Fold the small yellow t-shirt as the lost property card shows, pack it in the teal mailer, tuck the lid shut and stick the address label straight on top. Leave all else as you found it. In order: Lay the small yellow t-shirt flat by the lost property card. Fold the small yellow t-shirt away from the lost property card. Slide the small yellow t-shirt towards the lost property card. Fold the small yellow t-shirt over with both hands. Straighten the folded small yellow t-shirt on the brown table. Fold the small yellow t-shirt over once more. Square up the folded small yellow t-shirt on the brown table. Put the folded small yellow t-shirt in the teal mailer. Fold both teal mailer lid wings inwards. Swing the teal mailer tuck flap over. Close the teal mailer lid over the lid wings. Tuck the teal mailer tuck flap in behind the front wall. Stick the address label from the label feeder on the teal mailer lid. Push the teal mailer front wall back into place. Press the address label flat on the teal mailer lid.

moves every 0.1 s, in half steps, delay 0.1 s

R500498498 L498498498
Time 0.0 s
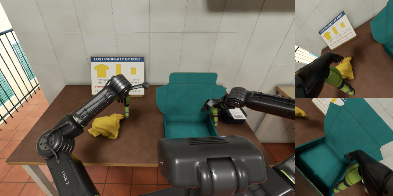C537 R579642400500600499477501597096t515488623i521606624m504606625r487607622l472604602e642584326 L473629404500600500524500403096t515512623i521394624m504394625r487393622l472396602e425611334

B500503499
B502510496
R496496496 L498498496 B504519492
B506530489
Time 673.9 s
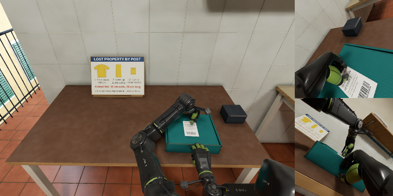C537 R559681375500564577500423564025t515527624i521567625m504566625r487567621l472569609e636667314 L567670419500600494438495421018t515470624i521437625m504437625r487436622l472434609e495650363

L502498498
L502500498
L502502498
L502504498
L500506498
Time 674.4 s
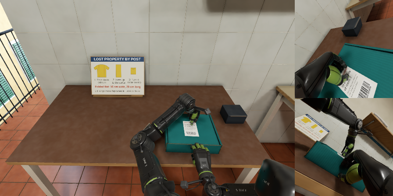C537 R559681375500564577500423564025t515527624i521567625m504567625r487567621l472569609e636667314 L567671419500600494438495422018t515470624i521437625m504437625r487436622l472434609e495650363

L500508496
hold
L499508492
L498508486
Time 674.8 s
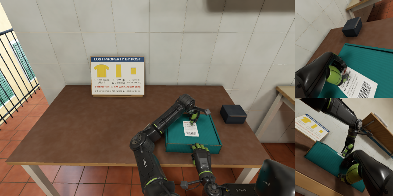C537 R559681375500564577500423564025t515527624i521567625m504567625r487567621l472569609e636667314 L567671419501600494438496422018t515470624i521437625m504437625r487436622l472434609e495650363

L500508480
L499508474498500502500i500501500m501499501
L499508470
L499506470
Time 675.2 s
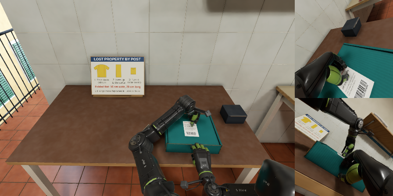C537 R559681375500564577500423564025t515527624i521567625m504567625r487567621l472569609e636667314 L567671416501600495438496421018t515470624i521436625m504437625r487436622l472434609e493651362

L499506470
L499506470
L499506470
L499506470m499498501
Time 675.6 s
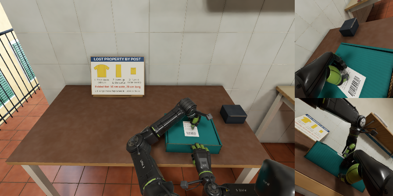C537 R559681375500564577500423564025t515527624i521567625m504567625r487567621l472569609e636667314 L567671412500600495438496421018t515470624i521437625m505437625r487436622l472434609e491652361

L499506470m499498502
L499506470
L499506470
L499508470
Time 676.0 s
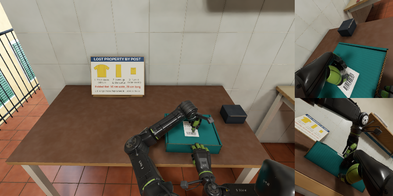C537 R559681375500564577500423564025t515527624i521567625m504567625r487567621l472569609e637667314 L567671406500600495438496421018t515470624i521437625m504436625r487436622l472434609e489652360

L499508470m500500501
L498508468
L498506468
L499506470m501500501
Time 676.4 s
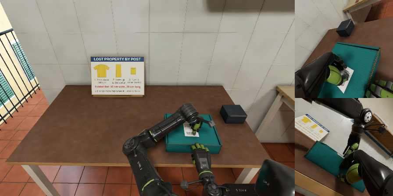C537 R559681375500564577500423564025t515527624i521567625m504567625r487567621l472569609e637667314 L566671400501600495438497421018t515470624i521437625m504436625r487436622l472434609e487653359

L499506470
L499506470
L499506470
L499506470m500499501
